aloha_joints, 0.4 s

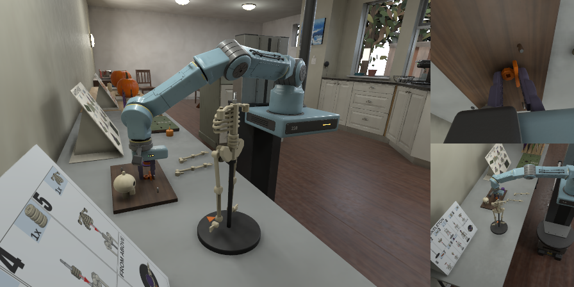R joints 63 80 -37 55 27 66 64, 204 -658 27, 0 0 -100, 3 100 0, 24. Torso joints 573. Camera 931 -744 363, -86 40 -31, 41 91 2
[1.102, 1.396, -0.641, 0.968, 0.475, 1.153, 1.124, 0.33, 0.573]

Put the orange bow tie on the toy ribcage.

[1.098, 1.372, -0.645, 0.983, 0.465, 1.167, 1.118, 0.00, 0.573]
